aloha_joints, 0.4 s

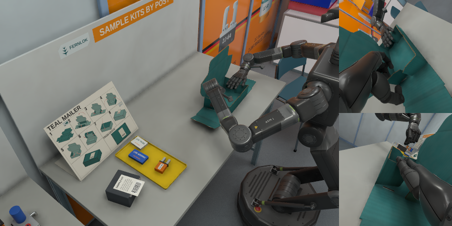R joints 59 42 -80 71 144 -61 -88, 449 -118 10, -16 48 -86, 7 88 48, 28, tips 53 105 74, 27 143 97, 4 153 102, -17 144 98, -40 123 85. L joints 53 50 -49 100 96 -69 -58, 462 173 112, 21 -9 -97, 2 100 -9, 30, tips 16 -16 107, 16 -77 108, 6 -44 74, -10 -40 66, -21 -39 60. Torso joints 328. Base. Camera -64 1311 1125, 45 -60 -66, -81 -58 -2
[0.933, 0.875, -0.861, 1.741, 1.672, -1.200, -1.009, 0.31, 0.016, -0.016, 0.107, 0.016, -0.077, 0.108, 0.006, -0.044, 0.074, -0.010, -0.040, 0.066, -0.021, -0.039, 0.060, 1.038, 0.739, -1.405, 1.244, 2.517, -1.057, -1.536, 0.29, 0.053, 0.105, 0.074, 0.027, 0.143, 0.097, 0.004, 0.153, 0.102, -0.017, 0.144, 0.098, -0.040, 0.123, 0.085, 0.328, 0.000, 0.000, 0.000]

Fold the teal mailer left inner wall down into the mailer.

[0.956, 0.887, -0.829, 1.415, 1.835, -1.419, -1.233, 0.30, 0.015, -0.016, 0.108, 0.016, -0.077, 0.108, 0.006, -0.044, 0.075, -0.010, -0.040, 0.066, -0.021, -0.039, 0.060, 1.027, 0.706, -1.428, 1.178, 2.523, -1.095, -1.506, 0.29, 0.051, 0.104, 0.075, 0.026, 0.144, 0.096, 0.004, 0.153, 0.102, -0.017, 0.144, 0.098, -0.042, 0.119, 0.090, 0.327, 0.000, 0.000, 0.000]
